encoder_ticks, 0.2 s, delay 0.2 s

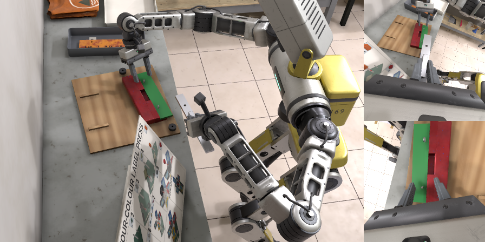R joints 73 38 -58 60 -88 107 -101, 520 -260 73, -22 35 -91, 84 54 0, 49. L joints 96 66 -76 124 -63 55 -17, 386 99 244, 21 -76 -62, -96 -27 0, 14. Torso joints 324. Base. Camera 577 995 1314, -11 -63 -77, -99 11 5
2879,2480,1387,2725,1047,3263,897,49,3140,2802,1183,3463,1332,2668,1852,14,324,0,0,2048

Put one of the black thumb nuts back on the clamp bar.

2955,2437,1294,2594,871,3191,656,42,3108,2660,1123,3434,1175,2578,1966,9,324,0,0,2048
